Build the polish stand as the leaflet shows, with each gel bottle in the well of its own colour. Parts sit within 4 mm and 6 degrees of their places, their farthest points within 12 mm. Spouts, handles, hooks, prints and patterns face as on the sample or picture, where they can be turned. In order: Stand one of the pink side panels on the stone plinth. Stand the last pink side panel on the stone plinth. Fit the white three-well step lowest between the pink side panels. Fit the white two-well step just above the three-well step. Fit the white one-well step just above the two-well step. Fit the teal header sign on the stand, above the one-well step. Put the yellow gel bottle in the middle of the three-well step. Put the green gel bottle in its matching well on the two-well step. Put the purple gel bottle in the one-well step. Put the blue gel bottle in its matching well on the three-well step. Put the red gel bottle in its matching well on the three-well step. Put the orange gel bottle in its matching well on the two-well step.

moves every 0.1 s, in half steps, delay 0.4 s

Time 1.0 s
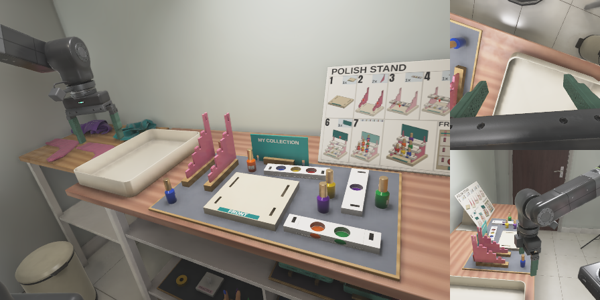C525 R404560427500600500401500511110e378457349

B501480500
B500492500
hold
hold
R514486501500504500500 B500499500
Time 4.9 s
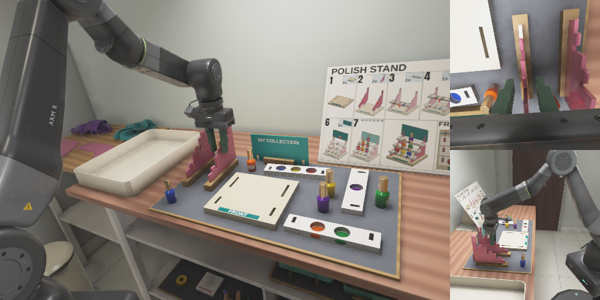C525 R481588437500600500414500551030e434476376

hold
R498498500500500500470
hold
R498498498
hold
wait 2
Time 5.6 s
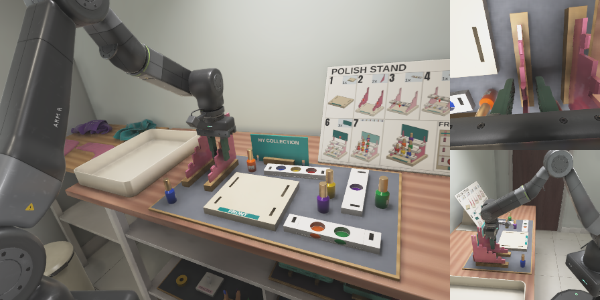C525 R481593437500600500414500551030e435478379

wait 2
R498480498
R497462493
R492454466
R490460433
R493474409
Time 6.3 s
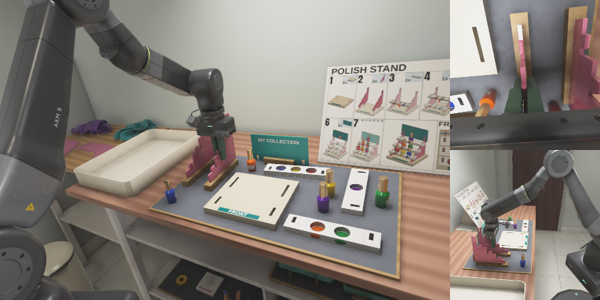C525 R481593437500600499414500551005e435478379

R499490398
R514496397
R529496400
R548498407
R564498419
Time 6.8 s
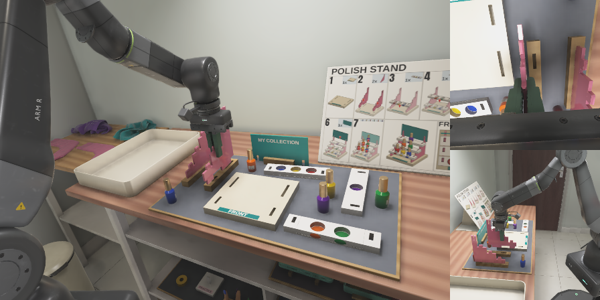C525 R480584421500600500414500551005e432470368

R581498436
R593498453
R598498466
R594498477
R572508487
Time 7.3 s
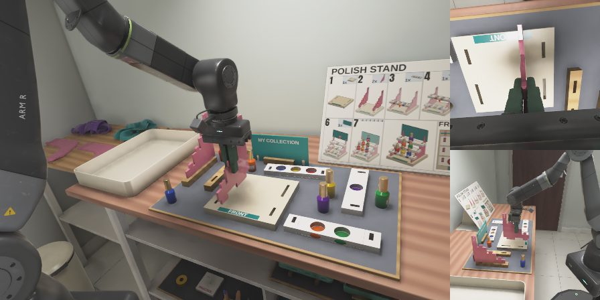C525 R493584397499600500414499551005e436465355

R544518494
R519514497
hold
hold
hold
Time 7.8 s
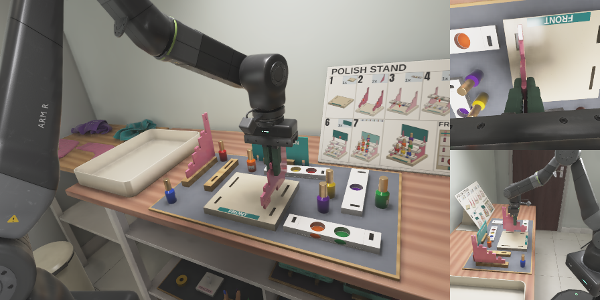C525 R516585390499600500414500551005e450470355

R496504499
R496510499
R498514500
R498518498
R496522497
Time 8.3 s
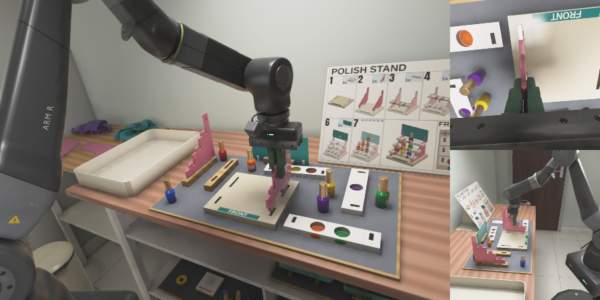C525 R518587390500600500414500551005e452472356

R496522499
R496522499
R496518497
R496514497
hold
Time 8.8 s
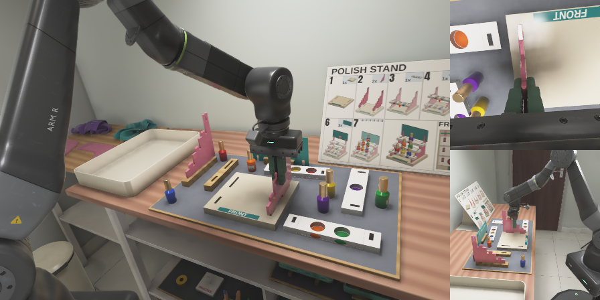C525 R518592390500600500414500551005e454473357

hold
R496506499500500500516
R496500499
R496498499
hold
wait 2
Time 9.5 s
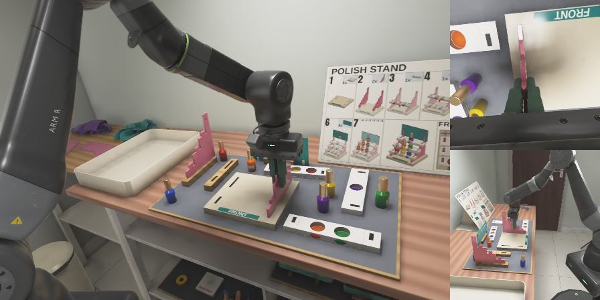C525 R518593390500600500414500551005e455474358

hold
R498498498
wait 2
R498476500
R498450500
R498424498
R496408499
R488402510
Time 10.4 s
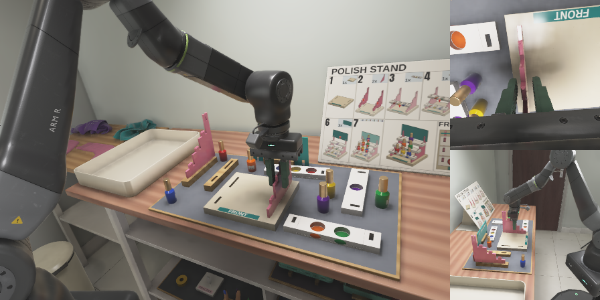C525 R517593390500600500414500551021e454474358

R475408526
R455430544
R440452560500500500508
R432472568
R431484572
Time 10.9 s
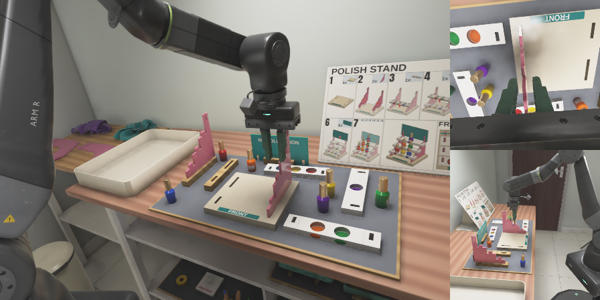C525 R517573391500600500414500550021e446467352

R429490572
R429490572
R427490574
R427490574
R429490572
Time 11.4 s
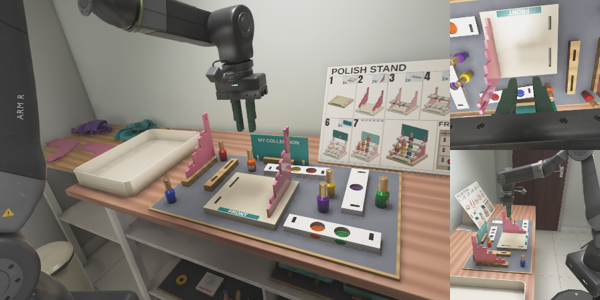C525 R501560407500600499414501551023e436464353

R430490570
R429492572
R430500570
R437524563502498500500
R449552551
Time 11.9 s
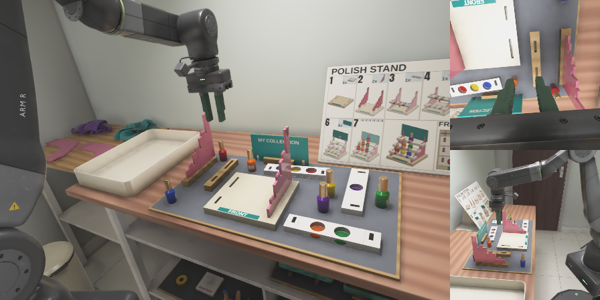C525 R482558428500600499414501551029e428465361

R468578529
R486588511
R496574501
R498552498
R498526498
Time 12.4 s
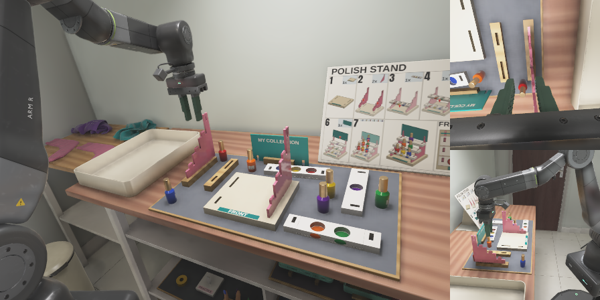C525 R464563446500600500413501550029e423469371

hold
hold
R500514498
R500530498
R500538498
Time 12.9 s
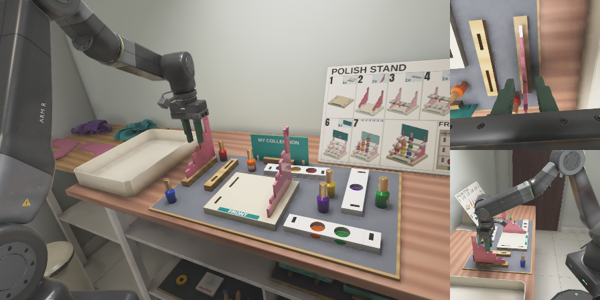C525 R463581448500600500413500550029e424474378

R500538498
R498536498
R498532498
R498518500
hold
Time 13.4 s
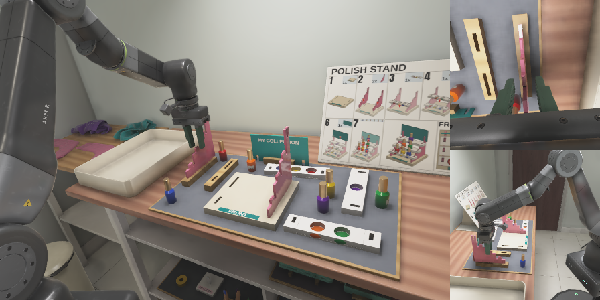C525 R463586448500600500413500550029e425476380

hold
R498498498500502500470
hold
R500498498
hold
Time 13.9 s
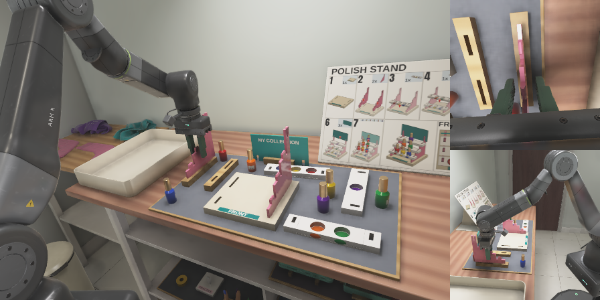C525 R463593448500600500413500550029e426479383

hold
hold
hold
hold
hold
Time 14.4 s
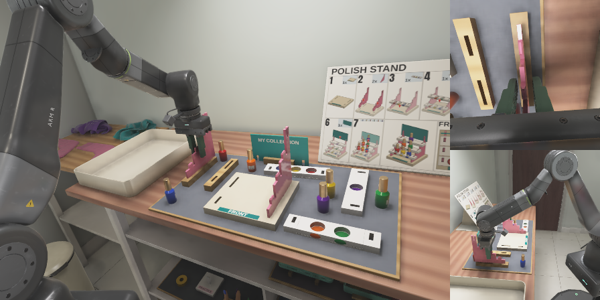C525 R463593448500600500414500551010e426479383

hold
R498482498
R501464494
R513454474
R528458448
R539472426
R547488415
R550496410
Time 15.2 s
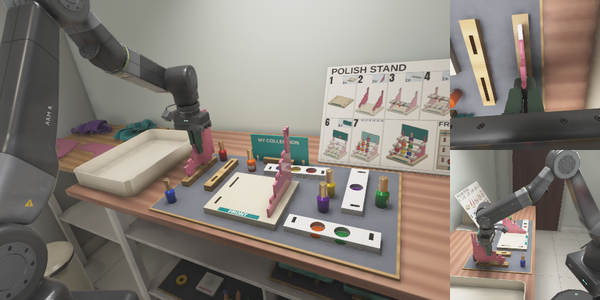C525 R463588447500600500414500550005e425477381

R550498410
R549498412
R546500417
R532508437
R517518463
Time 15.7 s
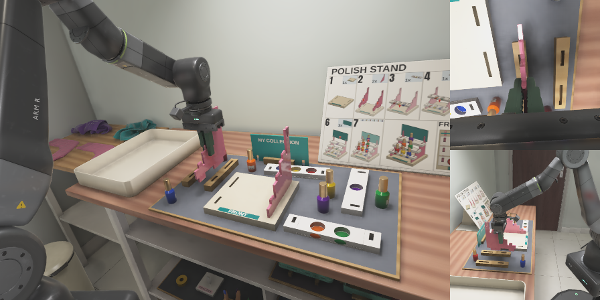C525 R475584425500600500414500551005e429469369

R507512483
hold
hold
hold
R496504499
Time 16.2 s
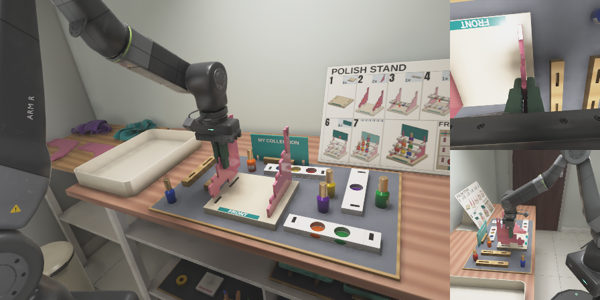C525 R485586409500600500414500551005e434467361

R496512497
R498516498
R498516498
R498520498
R498524498
R498522498
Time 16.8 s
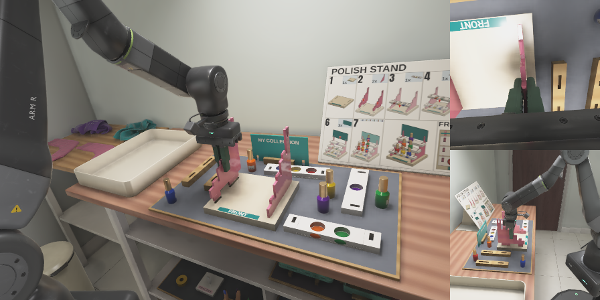C525 R485588409500600500414500551005e435467361

R496518497
R496514497
hold
hold
R496506497500500500516
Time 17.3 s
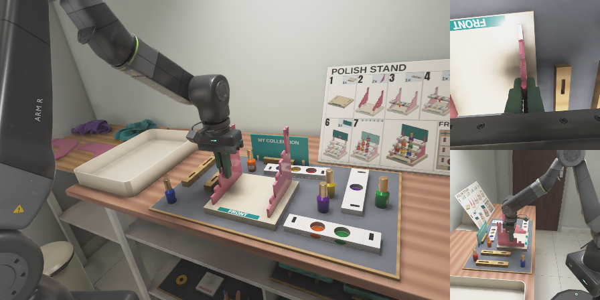C525 R485593409500600500414500551005e436469364

R496500497
R496498497
hold
hold
hold
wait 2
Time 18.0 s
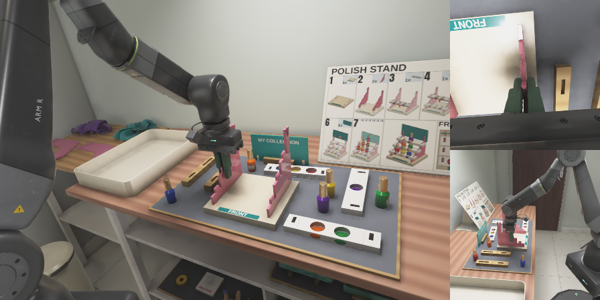C525 R485593409500600500414500551016e436469364

R500474500
R500444500
R498416498
R498398498
R498390498
R502392500500508500500
R515410505500530500500
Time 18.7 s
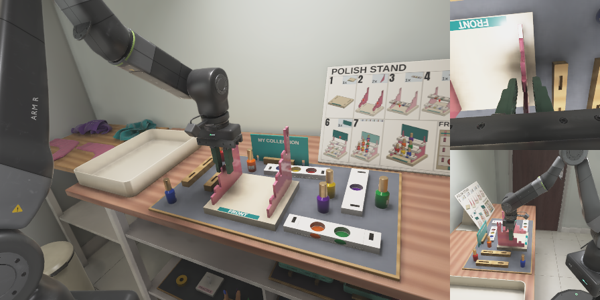C525 R485587409500600500414500551021e434467361

R529434508500552500500
R537464511500566500500
R539488511500572500540
R541504512500572500540
R541510512500572500540
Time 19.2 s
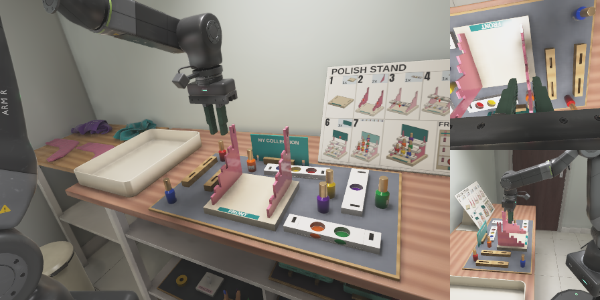C525 R486560409500600500419500559021e428461350

R539514511500572500540
R539516509500572500528
R539516511502572500500
R539516511502572498500
R539514509500572498500
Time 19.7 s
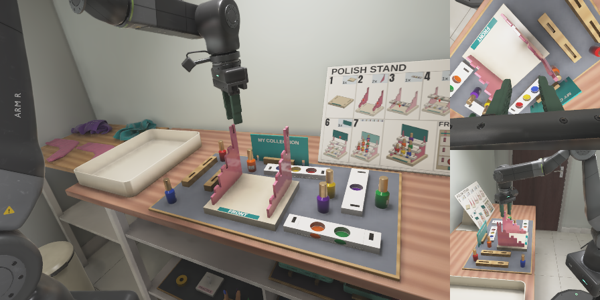C525 R498556413500600500473500596049e434464354

R539514511500572500500
R539516511500572500500
R539516509500574500500
R539514511500574498500
R539514511500572498500
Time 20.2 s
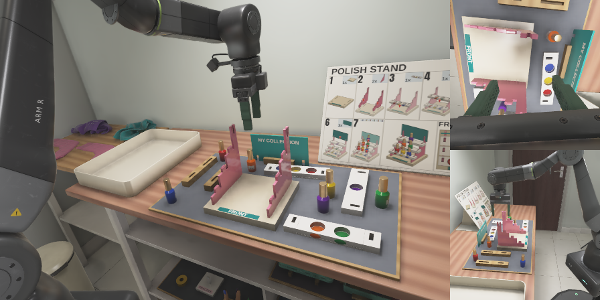C525 R509561416500600500541500591077e442469361

R539516511500572500500
R539520509500572500500
R539526511500572498500
R539534511500572498500
R537552509500568500500
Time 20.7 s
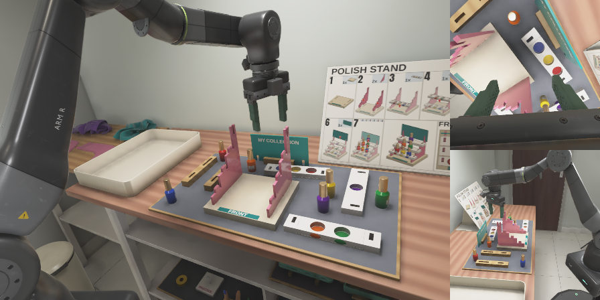C525 R520565420500600500590500543077e450477366

R533570508502562500500
R521588506502542498500
R507596503500520498500
R500580500
R498556498
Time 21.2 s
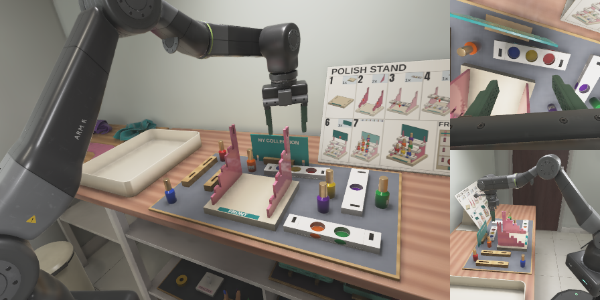C525 R532575423500600500597500477077e460487372

R498528498
hold
hold
hold
hold
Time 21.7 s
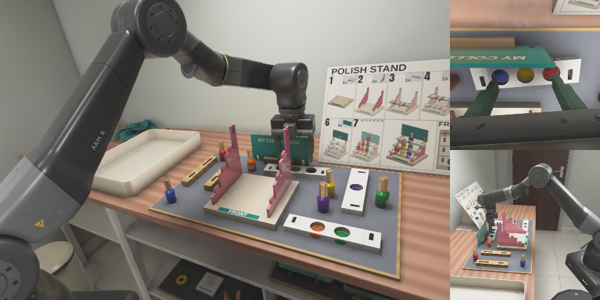C525 R535597424500600500591500458077e466496378

R498514498
R498528498
R498532498
R498526498
R498516498
R498504500
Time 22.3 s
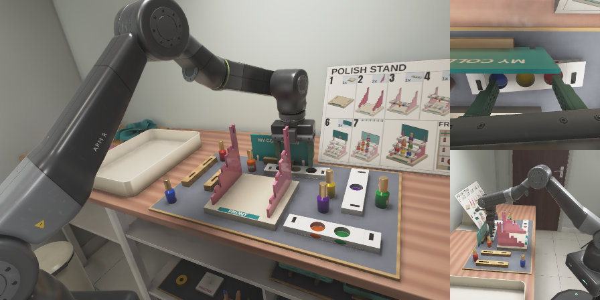C525 R535601424500600500591500458077e467498378

R498498500
R498498500500500500460
R498498498500500500460
R498498498500500500460
hold
R498496500500500500460
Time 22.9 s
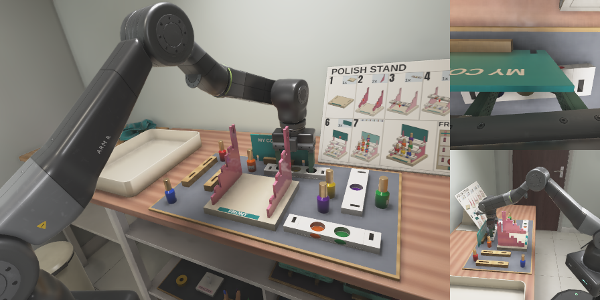C525 R535606424500600500591500458077e468500380

R498496500500500500490
R498498500500500500490
R498498498500500500490
hold
hold
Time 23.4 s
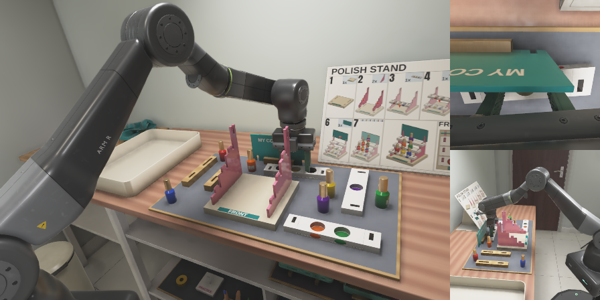C525 R535606424500600500591500458057e468501380

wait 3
R498472500
R498442500
R498414498
R496396497
R498386498
R498386498
R495390495500494500500
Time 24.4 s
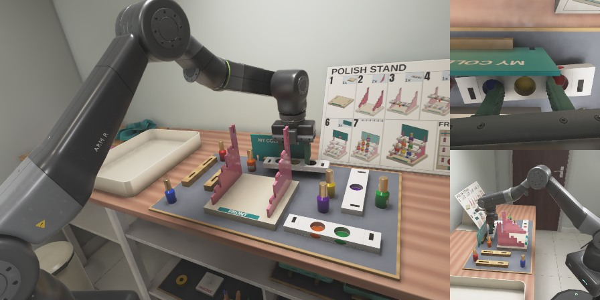C525 R535598424500600500591500458057e467498378

R489394492500484500500
R479414482500462500500
R469438472500440500500
R464462467500430500500
R463478469500428500500
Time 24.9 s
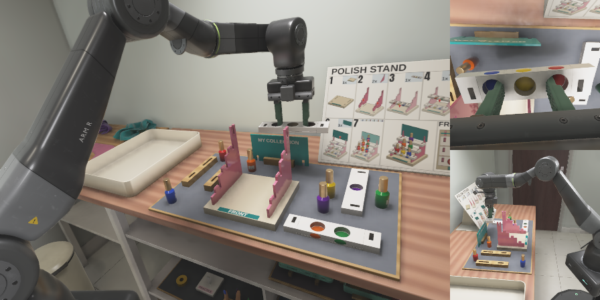C525 R534568423500600500592500461057e461488372

R465490469500428500500
R466494467500428500500
R464498467500428500500
R464500467500426500500
R464500467500426500500
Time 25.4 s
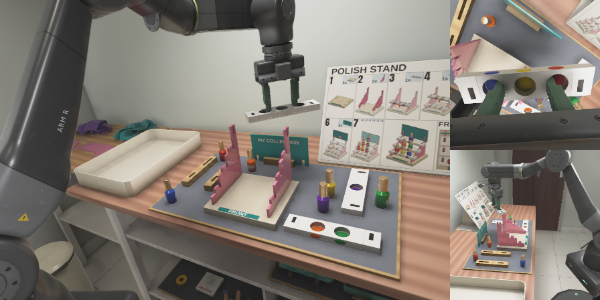C525 R526556416500600500598500519057e453477365

R464498467500428500500
R463498469500428500500
R463500469500428500500
R464500467500428500500
R464498467500428500500
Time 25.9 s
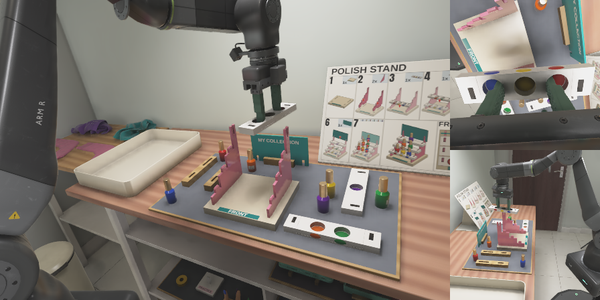C525 R517556407500600500563500578057e445469357

R464498467500428500500
R464500467498426500500
R464502467498426500500
R463506469500428500500
R463514469500428500500
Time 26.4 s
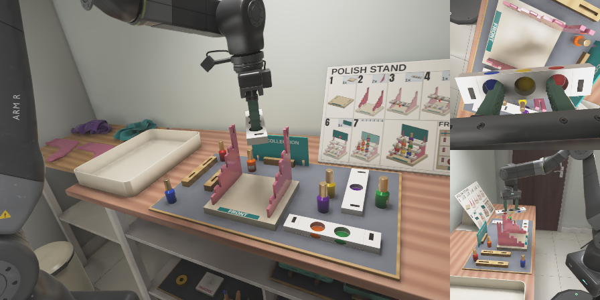C525 R507557399500600501498499600057e438463350

R465526469500430500500
R469550472500436500500
R474574475500446500500
R485594485500468500500
R493598495
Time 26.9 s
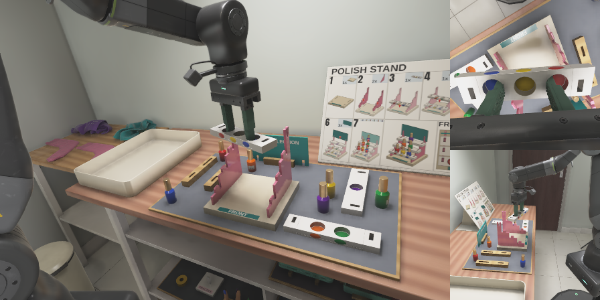C525 R498560390500600500434500575057e431459343

R496582499500498500500
R498558500
R498528498
R498506498
hold
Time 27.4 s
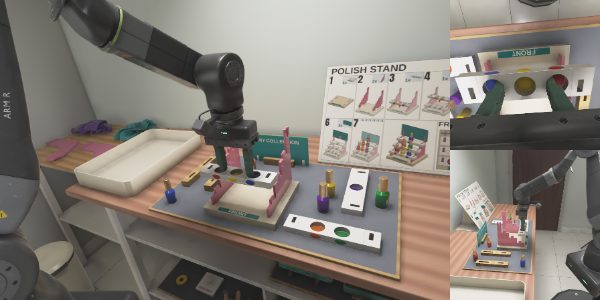C525 R493583386500600500413499550057e435461347

hold
R501504504
R504512509
R503518507
R500518502
R498520498
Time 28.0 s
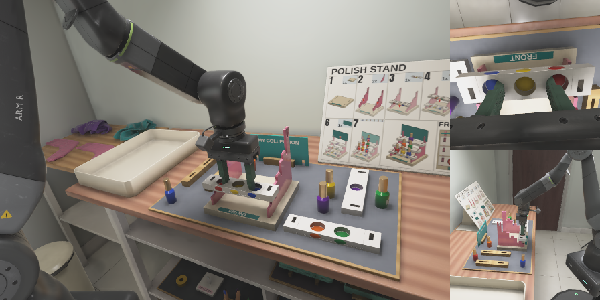C525 R493588386500600500413500550057e438464351

R496520497
R496512499500500500500
hold
hold
R496500499500500500520
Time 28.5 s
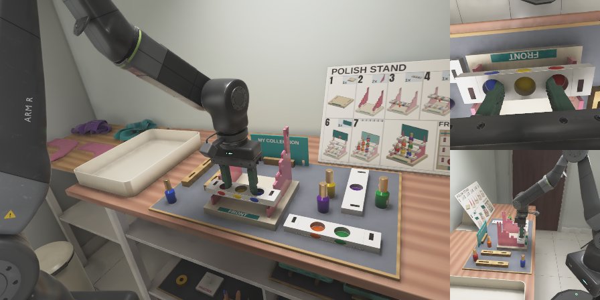C525 R495594387500600500413500550057e441466354

R496498499
hold
hold
hold
hold
hold
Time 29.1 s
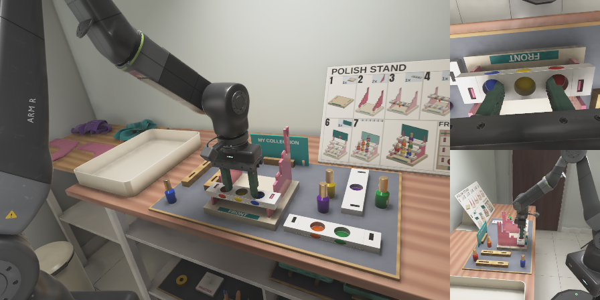C525 R494595387500600500413500550063e442467355

hold
R498476500
R502452498500504500500
R514432489500518500500
R531426477500534500482
R547442466500550500500
R557468460500562500500
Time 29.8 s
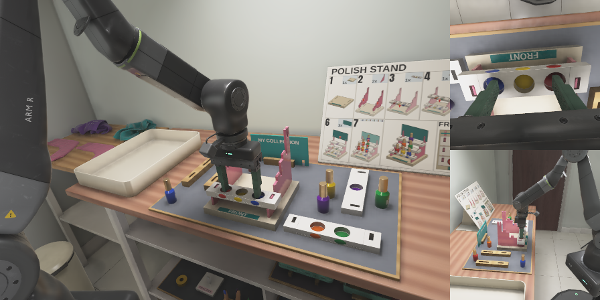C525 R494592387500600500414500550077e441466354

R563490457500568500500
R563500457500568500500
R563504459498568500500
R561504459498568500500
R561504457500566498500
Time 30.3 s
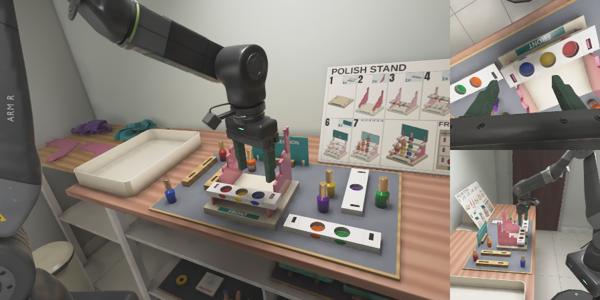C525 R506578379500600500443499582070e440463346

R561506457500566498500
R563518457500568500500
R560534461500564500500
R547558468498550498500
R528576479498534498500
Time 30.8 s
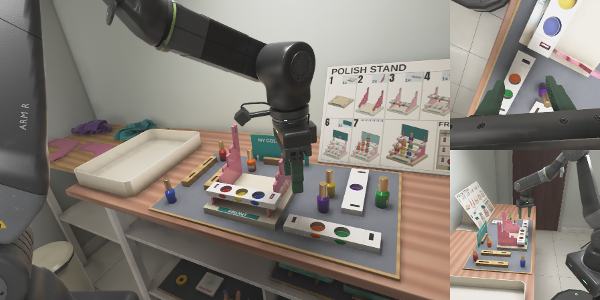C525 R524579368500600500504500600059e451467344

R512572490500518500500
R503552496
R498526498
R498506500
hold
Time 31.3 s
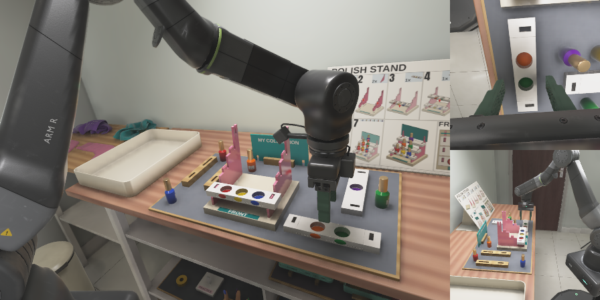C525 R537594359499600500549500587059e465475344

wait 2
R498514500
R500530498
R500536498
R498532500
R496518499
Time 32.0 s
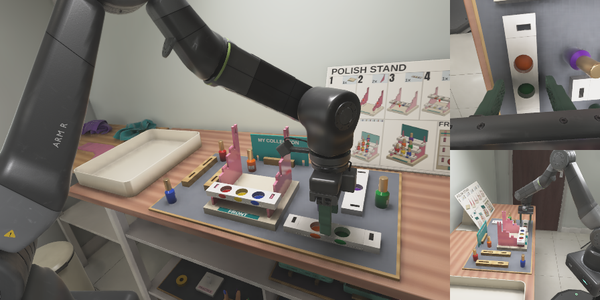C525 R537599359500600500550500587059e469479345

R498504500
hold
R498498500500500498460
R498498500500500498460
R498498500500500500460
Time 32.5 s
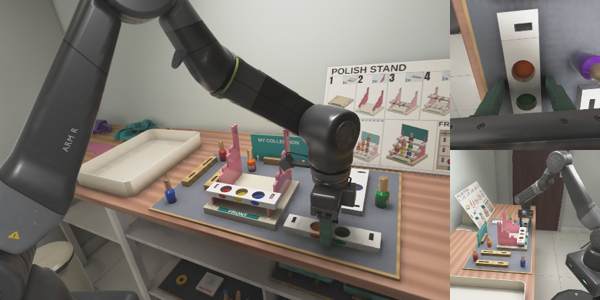C525 R537607359499600500550500587059e473483347

R498498500500500500460
R498498500500500500490
R498498500500500500490
R498498500500500500490
hold
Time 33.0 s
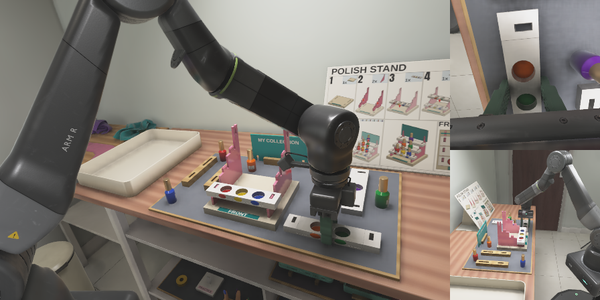C525 R537607359500600500550500587042e473482347

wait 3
R498476498
R498450498
R498420500
R495404503
R483400515
R468410530
R448436549
R433462563
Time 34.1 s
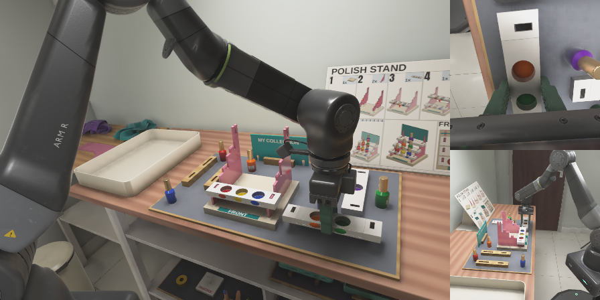C525 R537597359500600500550500587042e468478345

R425478571
R423486571
R423490571
R423490571
R425498571
